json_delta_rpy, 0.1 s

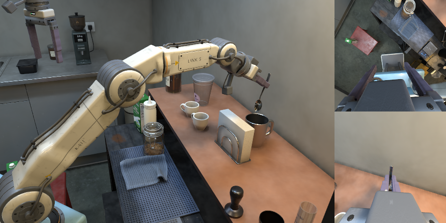R 912 -573 1274, 71 -43 -56, -52 -85 0, 7. L 585 25 1370, 0 0 -100, 0 -100 0, 80. Camera 31 -668 1619, 78 40 -48, 46 -89 0

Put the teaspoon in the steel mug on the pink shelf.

{"right": {"position": {"x": -0.1, "y": 0.3, "z": -12.6}, "grip": 0.00}}
